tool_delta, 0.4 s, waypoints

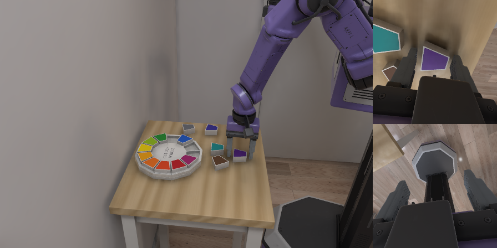R 315 312 1109, 0 100 0, 40 0 92, 94. L 166 581 773, 0 100 0, 98 0 -19, 58. Camera 606, -1 52 85, 100 1 0

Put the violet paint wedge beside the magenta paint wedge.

R500500500 L500500500500500499470
